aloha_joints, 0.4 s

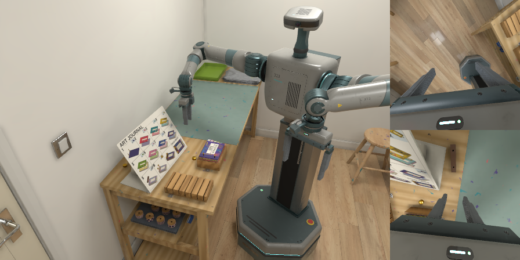R joints 93 94 -108 130 -100 78 -82, 357 -498 147, 0 1 -100, -88 -48 -1, 50. L joints 140 53 -134 124 113 -75 56, 472 310 350, 0 0 -100, 0 -100 0, 128. Torso joints 772. Base. Camera 1237 647 1013, -53 -65 -55, -76 65 -4
[2.450, 0.929, -2.343, 2.166, 1.977, -1.304, 0.984, 1.00, 1.624, 1.646, -1.881, 2.265, -1.738, 1.369, -1.437, 0.39, 0.772, 0.000, 0.000, 0.000]

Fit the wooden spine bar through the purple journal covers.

[2.450, 0.927, -2.342, 2.161, 1.980, -1.307, 0.982, 1.00, 1.642, 1.698, -1.894, 1.987, -1.688, 1.344, -1.755, 0.39, 0.770, 0.000, 0.000, 0.000]
